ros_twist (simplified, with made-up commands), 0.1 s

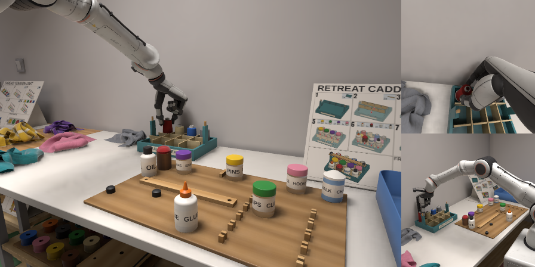R 912 -22 103, 8 18 -98, 89 -45 -1, 18, tips 22 38 177, 22 91 178, 10 64 88, -14 60 80, -31 60 72. Base. Camera -17 -573 298, 89 38 -23, 39 -92 -1

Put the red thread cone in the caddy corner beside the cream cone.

twist: {linear: {x: -0.002, y: 0.001, z: -0.063}, angular: {x: 0.00, y: 0.01, z: -0.03}}
gripper: {position: 0.003}
thumb: {thumb_x: 0.000, thumb_y: 0.000, thumb_z: 0.000}
index: {index_x: 0.000, index_y: 0.000, index_z: 0.000}
middle: {middle_x: 0.000, middle_y: 0.000, middle_z: 0.000}
ring: {ring_x: 0.000, ring_y: 0.000, ring_z: 0.000}
little: {little_x: 0.000, little_y: 0.000, little_z: 0.000}
cmd_vel: {linear: {x: 0.000, y: 0.000}, angular: {z: 0.00}}
